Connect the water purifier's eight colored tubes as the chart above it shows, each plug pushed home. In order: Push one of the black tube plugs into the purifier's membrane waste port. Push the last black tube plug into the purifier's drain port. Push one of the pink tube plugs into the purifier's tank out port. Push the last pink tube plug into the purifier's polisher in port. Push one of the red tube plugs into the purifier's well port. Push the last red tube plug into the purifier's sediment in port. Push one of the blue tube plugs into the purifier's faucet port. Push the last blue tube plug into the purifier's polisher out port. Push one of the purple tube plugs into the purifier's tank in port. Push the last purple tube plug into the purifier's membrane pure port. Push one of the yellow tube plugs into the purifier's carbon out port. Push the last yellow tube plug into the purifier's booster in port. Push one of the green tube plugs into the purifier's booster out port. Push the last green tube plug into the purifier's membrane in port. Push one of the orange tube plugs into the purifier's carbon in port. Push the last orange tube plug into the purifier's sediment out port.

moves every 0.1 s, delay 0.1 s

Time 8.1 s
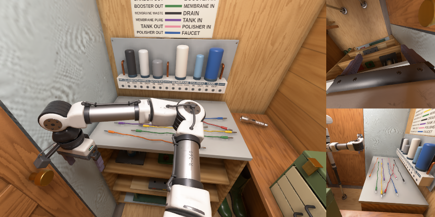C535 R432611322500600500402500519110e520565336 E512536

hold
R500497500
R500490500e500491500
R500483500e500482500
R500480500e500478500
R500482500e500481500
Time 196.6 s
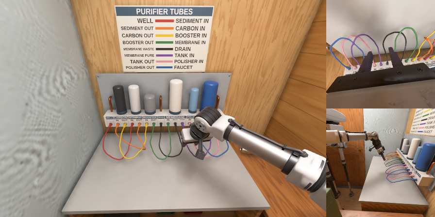C527 R533604368491587549402500482046e587558267 E500528

R555495475503497501500e508521447
R551496477503497501500e504520454
R541496482502498500500e502517466
R528498487501499500500e500510479
R515499493e499503490
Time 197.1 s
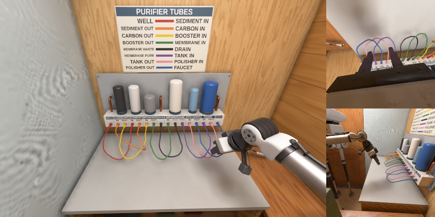C527 R558601356488584553403500477046e591569240 E500528

R507500497
hold
hold
hold
hold
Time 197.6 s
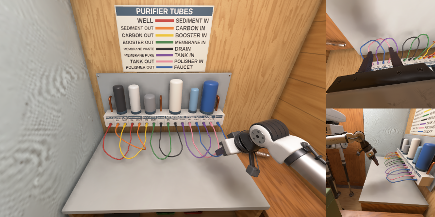C527 R561601355487584553403500477046e590570237 E500528

hold
hold
hold
hold
hold
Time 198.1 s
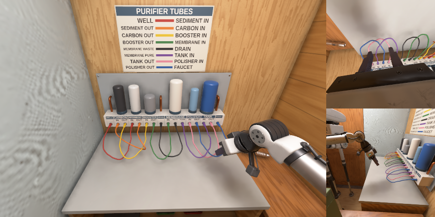C527 R561601355487584553403500477046e590570237 E500528

done
